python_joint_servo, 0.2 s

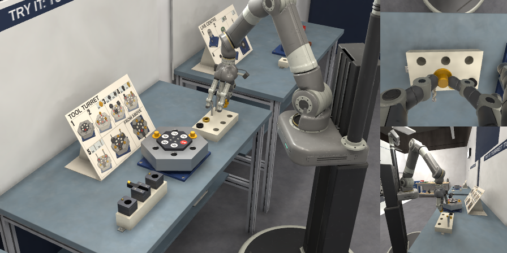R joints 46 23 -15 116 1 51 -135, 320 -392 956, 5 5 -100, 62 78 7, 14, tips 0 -21 175, 30 99 175, 0 16 178, -30 98 175. Torso joints 773. Base. Camera 699 1713 2133, -9 -84 -53, -99 10 1
arm.servo_j([0.798, 0.407, -0.262, 2.022, 0.015, 0.885, -2.353])
arm.gripper.move(0.014)
arm.move_thumb(0.000, -0.021, 0.175)
arm.move_index(0.030, 0.099, 0.175)
arm.move_middle(0.000, 0.016, 0.178)
arm.move_ring(-0.030, 0.098, 0.175)
torso.move(0.773)
base.move(0.000, 0.000, 0.000)

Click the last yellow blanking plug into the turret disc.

arm.servo_j([0.681, 0.348, -0.277, 2.064, 0.006, 0.890, -2.136])
arm.gripper.move(0.000)
arm.move_thumb(0.000, -0.007, 0.171)
arm.move_index(0.030, 0.098, 0.176)
arm.move_middle(0.000, -0.005, 0.169)
arm.move_ring(-0.030, 0.094, 0.176)
